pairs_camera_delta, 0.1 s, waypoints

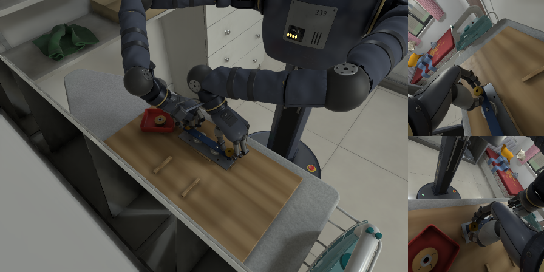R -52 -37 805, 5 63 78, 100 -10 1, 26, tips 15 26 124, 24 68 125, 6 68 125, -10 40 66, -22 39 59. L 73 43 733, 5 63 78, -75 -49 45, 27, tips 15 -26 124, 24 -67 125, 6 -68 126, -10 -40 66, -21 -39 59. Base. Camera 1536, -5 -63 -78

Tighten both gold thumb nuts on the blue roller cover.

R: position x=-1 y=+0 z=+1 rotation rx=+0.1 ry=+1.0 rz=+1.2 grip=-7 thumb thumb_x=+0 thumb_y=+3 thumb_z=+0 index index_x=+0 index_y=-5 index_z=+0 middle middle_x=+0 middle_y=-5 middle_z=+0 ring ring_x=+0 ring_y=+0 ring_z=+0 little little_x=+0 little_y=+0 little_z=+0 | L: position x=+0 y=+0 z=+0 rotation rx=+0.0 ry=+0.0 rz=+0.2 grip=-8 thumb thumb_x=+0 thumb_y=-4 thumb_z=+0 index index_x=+0 index_y=+5 index_z=+0 middle middle_x=+0 middle_y=+6 middle_z=+0 ring ring_x=+0 ring_y=+0 ring_z=+0 little little_x=+0 little_y=+0 little_z=+0 | base forward=+0 left=+0 turn_left=+0.0
